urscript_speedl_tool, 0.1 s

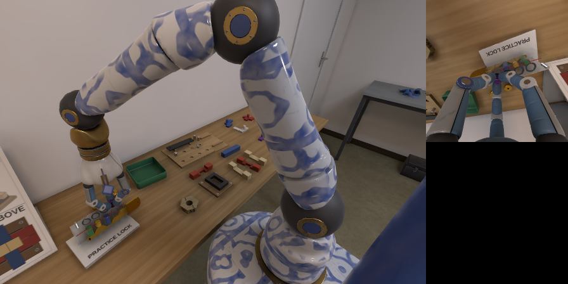R -237 429 373, 1 100 0, -100 1 -5, 7, tips 0 -11 146, 10 6 146, -11 6 146. Base. Camera 529, 3 54 84, 100 -5 0

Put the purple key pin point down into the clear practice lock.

speedl(in_tool([0.000, 0.000, 0.000, 0.00, 0.00, 0.00]), a=5)
rq_move(246)
set_thumb([0.000, -0.026, 0.010])
set_index([0.036, 0.015, 0.015])
set_middle([-0.036, 0.020, 0.016])
set_base([0.000, 0.000, 0.00])
